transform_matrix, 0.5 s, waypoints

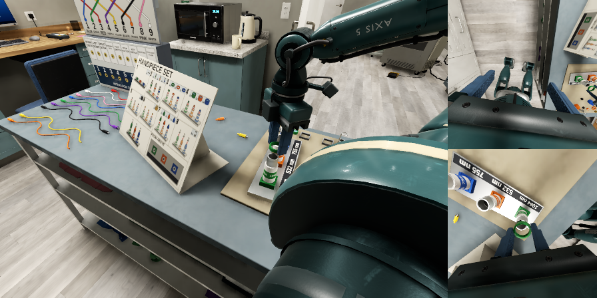R 264 -437 161, 1 -1 -100, -88 48 -1, 35. L 353 7 401, 0 0 -100, 0 -100 0, 110. Base. Head -47 38. Camera 88 -63 454, 54 -58 -62, -73 -68 0
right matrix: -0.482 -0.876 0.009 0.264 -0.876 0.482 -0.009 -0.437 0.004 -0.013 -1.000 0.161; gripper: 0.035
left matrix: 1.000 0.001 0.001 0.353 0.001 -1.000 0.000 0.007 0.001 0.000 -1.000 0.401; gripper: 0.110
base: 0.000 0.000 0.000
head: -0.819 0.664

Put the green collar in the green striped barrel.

right matrix: -0.482 -0.876 0.012 0.268 -0.876 0.482 -0.004 -0.434 -0.002 -0.013 -1.000 0.154; gripper: 0.029
left matrix: 1.000 0.001 0.000 0.352 0.001 -1.000 0.000 0.007 0.000 0.000 -1.000 0.401
